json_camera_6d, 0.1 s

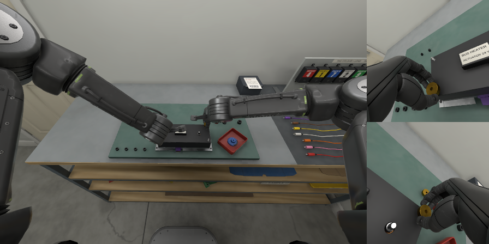R 102 9 614, -1 66 75, 5 -75 66, 18, tips 13 23 104, 21 53 105, 4 54 106, -8 36 47, -18 35 43. L -98 63 563, 0 66 75, 39 69 -60, 19, tips 12 -23 104, 20 -55 106, 5 -54 105, -9 -36 47, -18 -35 42. Base. Head 0 49. Camera 557, 0 -66 -75
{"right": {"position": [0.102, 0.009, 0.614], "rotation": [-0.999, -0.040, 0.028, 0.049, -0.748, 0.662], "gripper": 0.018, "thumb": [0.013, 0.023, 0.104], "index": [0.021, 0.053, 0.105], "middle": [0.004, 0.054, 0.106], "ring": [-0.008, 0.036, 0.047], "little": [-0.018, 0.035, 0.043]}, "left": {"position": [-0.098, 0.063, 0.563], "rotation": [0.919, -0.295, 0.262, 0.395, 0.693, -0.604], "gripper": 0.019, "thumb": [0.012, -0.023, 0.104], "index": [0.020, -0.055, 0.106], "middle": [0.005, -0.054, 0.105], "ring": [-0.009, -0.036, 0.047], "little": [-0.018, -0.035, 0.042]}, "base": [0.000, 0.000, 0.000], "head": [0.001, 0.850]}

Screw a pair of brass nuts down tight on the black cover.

{"right": {"position": [0.102, 0.009, 0.613], "rotation": [-0.877, -0.362, 0.317, 0.481, -0.662, 0.574], "gripper": 0.004, "thumb": [0.013, 0.034, 0.101], "index": [0.019, 0.046, 0.104], "middle": [0.004, 0.042, 0.101], "ring": [-0.008, 0.036, 0.047], "little": [-0.018, 0.035, 0.043]}, "left": {"position": [-0.098, 0.063, 0.563], "rotation": [0.920, -0.294, 0.259, 0.391, 0.694, -0.605], "gripper": 0.004, "thumb": [0.008, -0.036, 0.100], "index": [0.019, -0.046, 0.103], "middle": [0.005, -0.047, 0.103], "ring": [-0.009, -0.035, 0.047], "little": [-0.018, -0.034, 0.043]}, "base": [0.000, 0.000, 0.000], "head": [0.000, 0.850]}
